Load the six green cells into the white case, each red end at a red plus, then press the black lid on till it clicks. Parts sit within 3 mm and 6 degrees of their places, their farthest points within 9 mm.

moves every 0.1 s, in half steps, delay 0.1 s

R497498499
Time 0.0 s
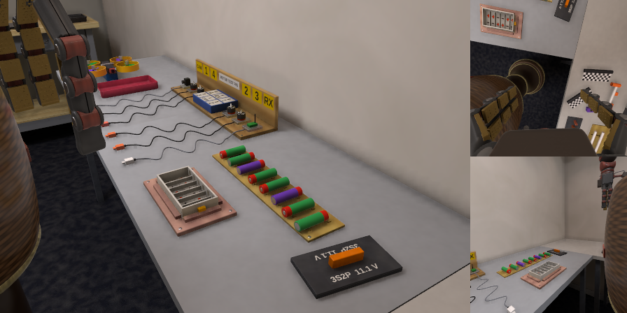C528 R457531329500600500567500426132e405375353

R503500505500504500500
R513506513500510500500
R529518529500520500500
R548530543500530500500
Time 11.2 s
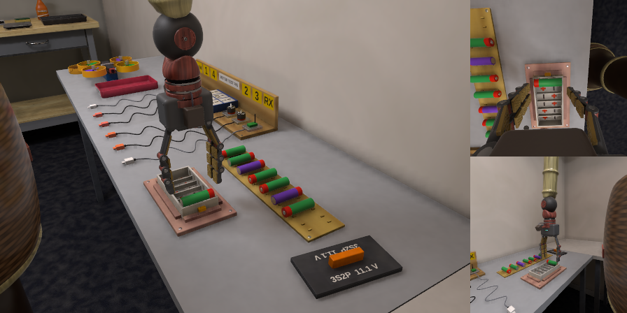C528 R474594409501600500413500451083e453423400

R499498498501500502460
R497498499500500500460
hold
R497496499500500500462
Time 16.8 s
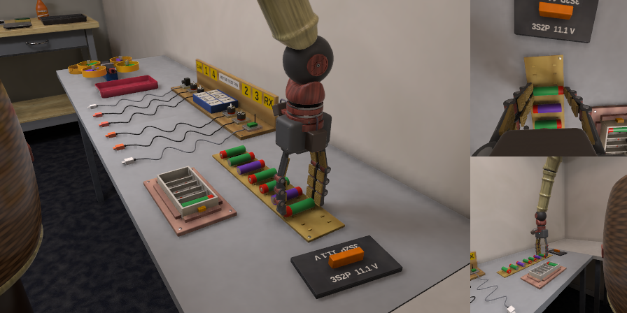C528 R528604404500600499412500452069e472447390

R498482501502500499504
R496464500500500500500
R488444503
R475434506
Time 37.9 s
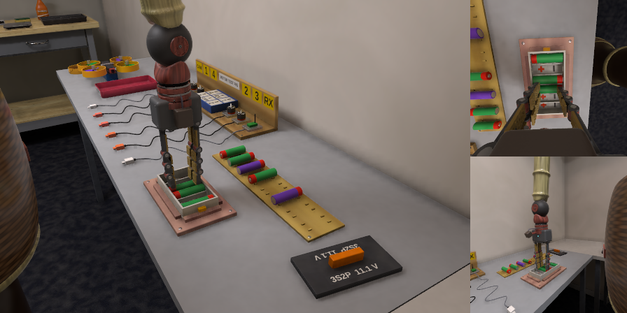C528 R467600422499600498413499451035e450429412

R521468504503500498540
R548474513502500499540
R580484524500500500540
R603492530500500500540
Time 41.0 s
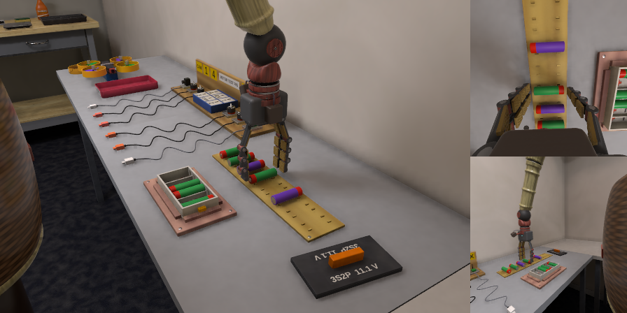C528 R512604436500600500413500451083e463445411

hold
hold
hold
hold
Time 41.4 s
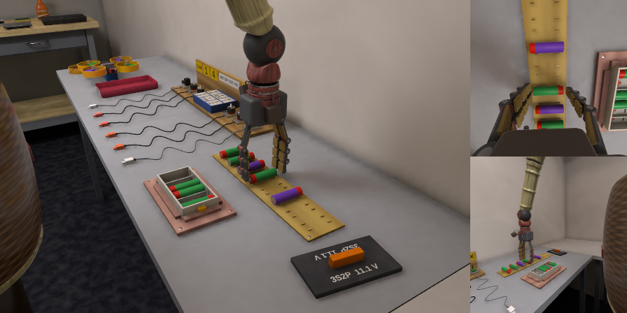C528 R511604436500600500413500451076e463445411

hold
hold
R498496501500500500493
R498488501500500500504
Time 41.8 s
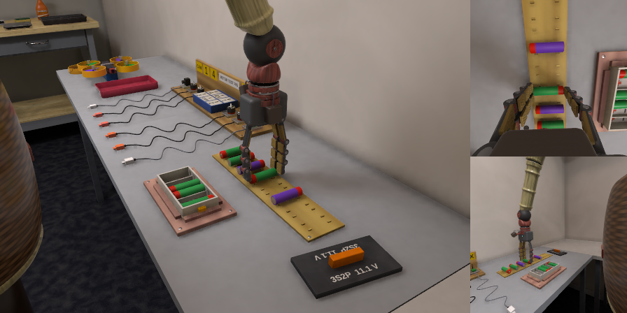C528 R512604436500600500413500451069e463445411

R497476499
R497462499
R496452498
R492452495500492500500
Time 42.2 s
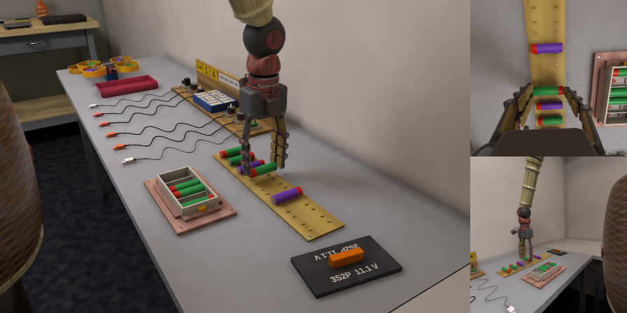C528 R511599436500600500413500451069e462441411

R485462491500478500500
R478474488500460500500
R473480483500442500500
R471484483500430500500
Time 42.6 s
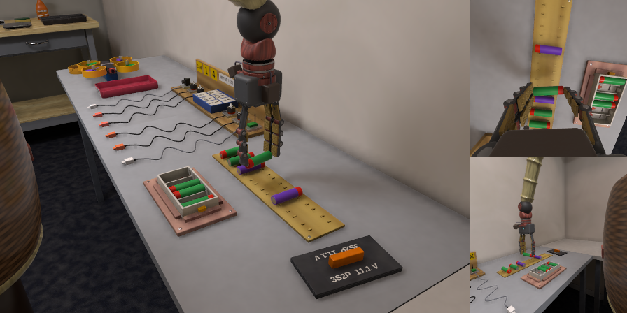C528 R508592434500600500426500433069e460434409

R469490479500424500500
R469494479500422500500
R467494480498422501500
R468496482498422501500
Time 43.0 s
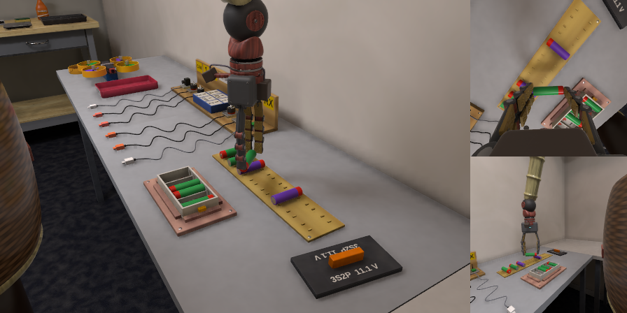C528 R502591430500600500474500404069e457429407

R470496481500422500500
R467498480500422500500
R467496480500422500500
R470496481500420500500
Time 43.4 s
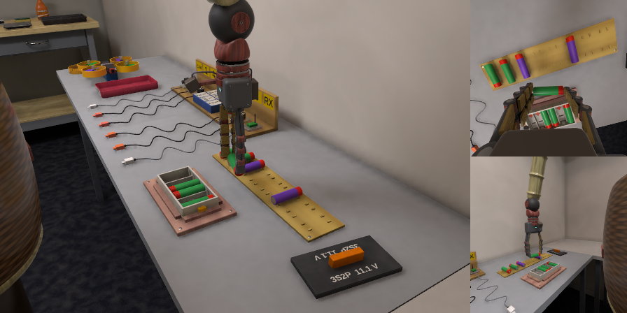C528 R495591426500600500532500405069e456427406

R469498479500420500500
R469496479500422500500
R467496480500422500500
R468496482500422500500
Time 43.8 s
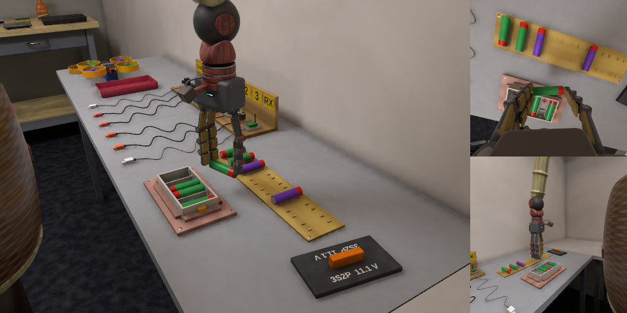C528 R489591422500600500579500439069e454425404

R469498479500420500500
R470498481500420500500
R469498479500422500500
R469498479500424500500
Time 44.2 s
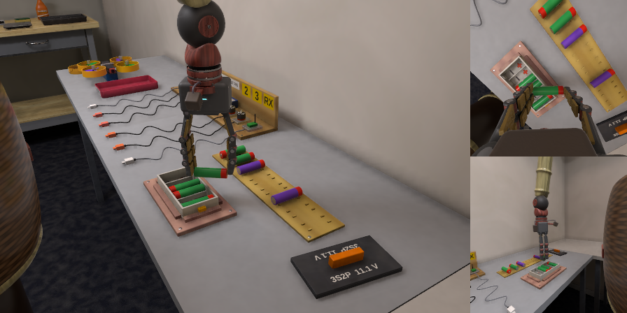C528 R483591418500600500600500494069e452423403

R467500480500428500500
R471500483500440500500
R470506481498458501500
R474510485500474500500
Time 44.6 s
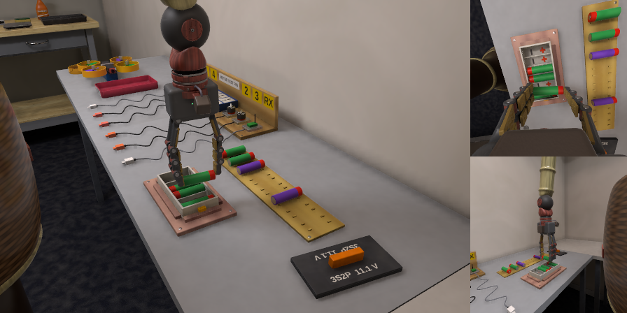C528 R476591413500600500591500542069e451422401

R485514491
R492512495
R496506498500500500500
R497498499
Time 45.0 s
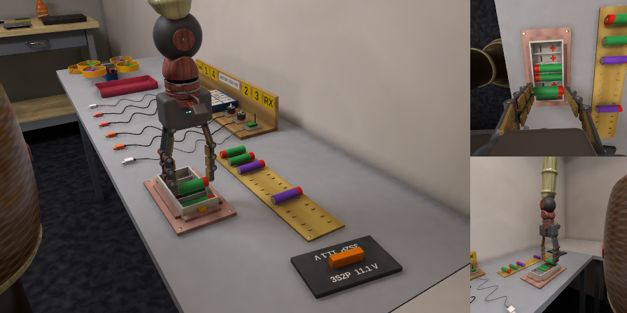C528 R474595412500600500587500549069e452424401

hold
hold
hold
hold
hold
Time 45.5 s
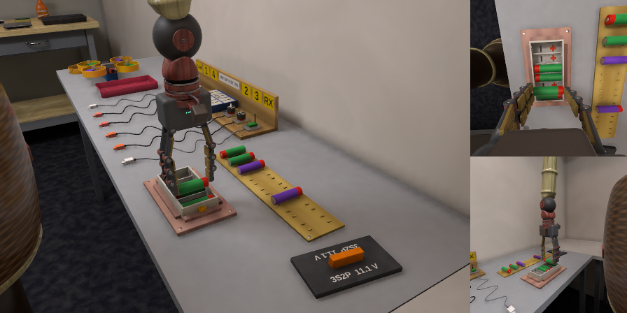C528 R473595412500600500587500549069e452424401

R497502499500498500500
R498506501
R498510501
R498512501
R497516499
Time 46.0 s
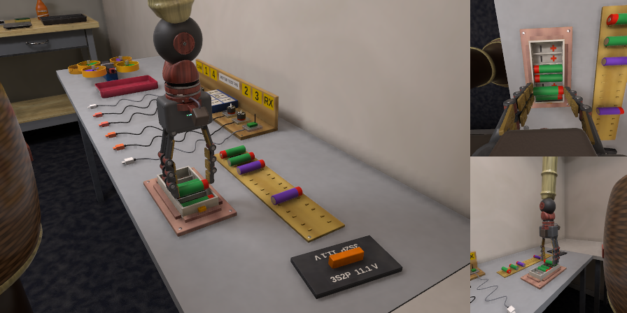C528 R474596412500600500587500549069e452426402

R496516498500500500514
R496510498
hold
hold
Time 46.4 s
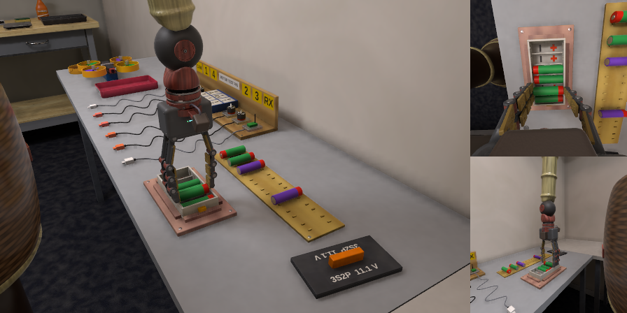C528 R474599412500600500587500550069e453428402

hold
hold
R500492500
R500472500
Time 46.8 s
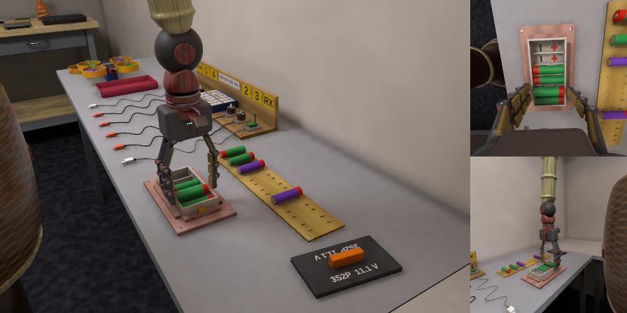C528 R473600412500600500587500549083e454429402

R499456498
R497464499
hold
R497498499
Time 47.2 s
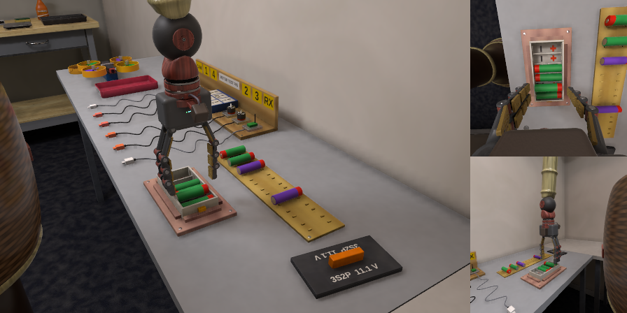C528 R473594412500600500587500549083e451423401

R500498500500500500460
R499498498500500500460
R497496499500500500460
hold
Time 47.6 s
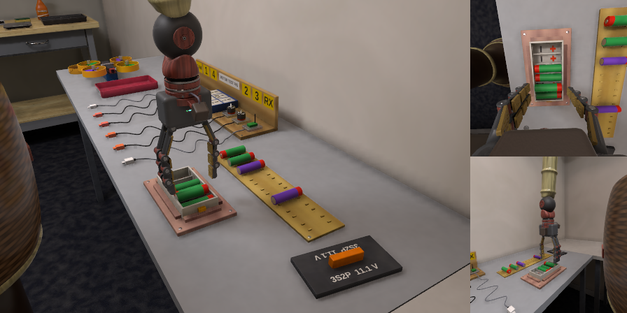C528 R474594412500600500587500549083e451423401

hold
R499498498
R499498498500500500462
hold
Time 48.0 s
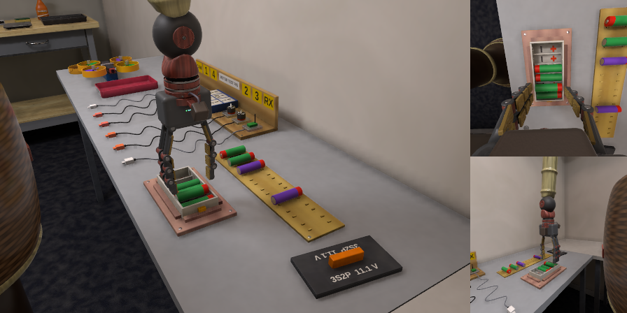C528 R473594412500600500587500549065e451423401

hold
hold
hold
hold
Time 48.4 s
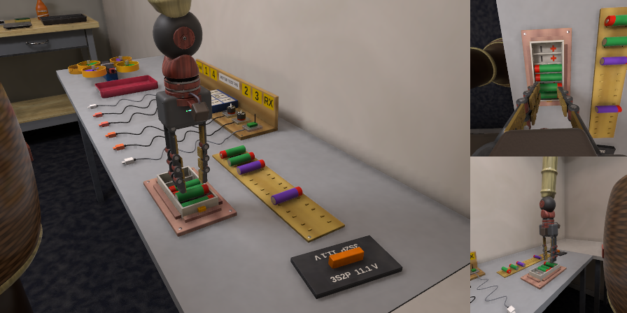C528 R473594412500600500587500549039e451423401

R497500499
R497510499
R497520499
R500526500
R500528500
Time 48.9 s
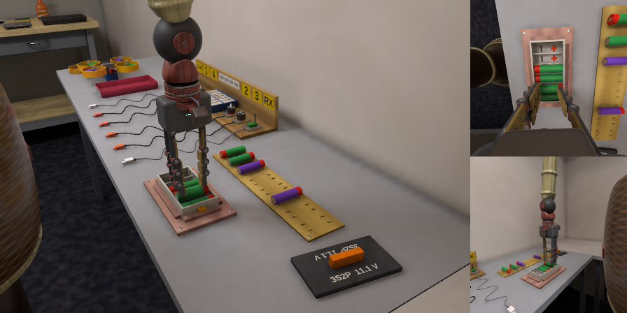C528 R473597412499600500587501549039e452426402

R497532499
R497532499
R497526499
hold
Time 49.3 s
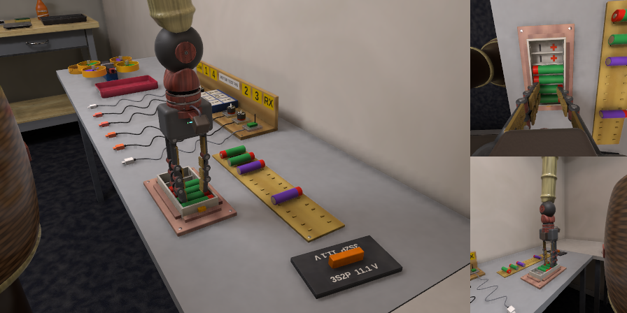C528 R474600412500600500587500549040e454429403

hold
R496506498502498499503
R497488499
R499476503
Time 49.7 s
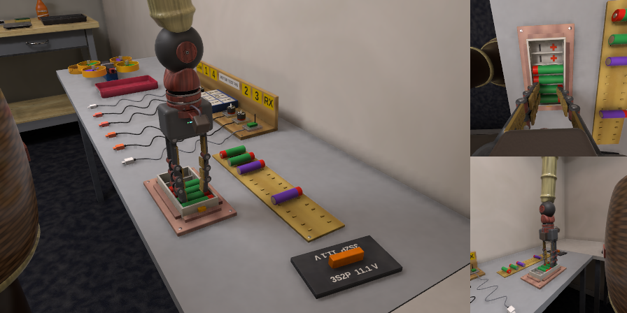C528 R474600412500600499587500550039e454429403

R506468513500500500540
R519472538500500500540
R534482566500500500535
R545492585
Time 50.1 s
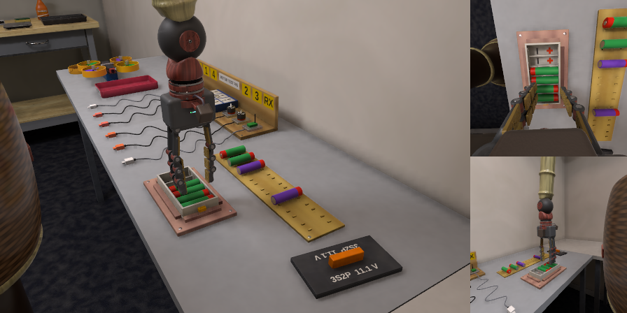C528 R476595416500600500587500550057e452425404

R551496591
R552496592
R550496593
R548496590502502499500
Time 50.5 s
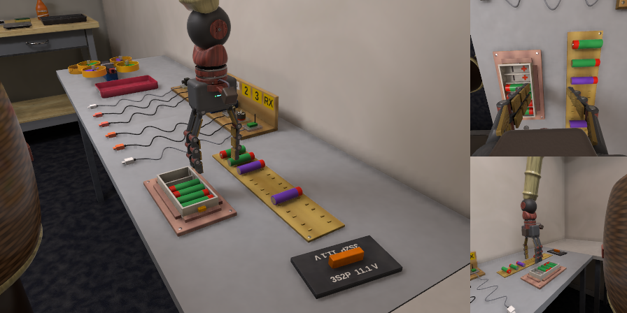C528 R487595435500600499587501550083e451429414

R548498586
R541504574
R532512556
R516516530
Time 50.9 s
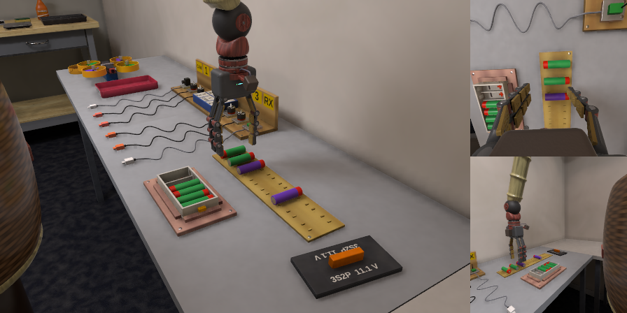C528 R497595454500600499587501549083e452436423

R505516509
R499508498
R498502497
hold
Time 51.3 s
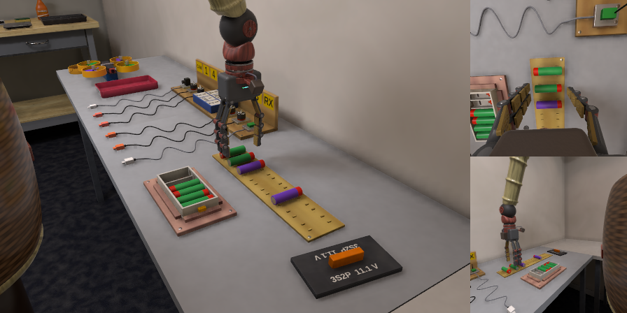C528 R499599458500600499587500549083e453441425

hold
hold
hold
R501496497
hold
